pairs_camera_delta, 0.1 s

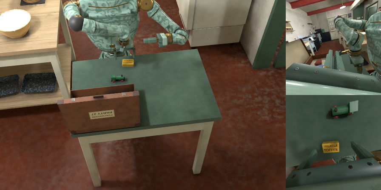R -119 -253 2083, 1 65 76, -99 10 -8, 110. L 17 -320 1859, -99 11 -6, -10 -42 90, 8. Base. Camera 1542, -2 -64 -77

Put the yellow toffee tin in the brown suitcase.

R: position x=+10 y=-2 z=+26 rotation rx=+0.5 ry=+2.7 rz=+2.9 | L: position x=+0 y=+0 z=+0 grip=+1 | base forward=+0 left=+0 turn_left=+0.0
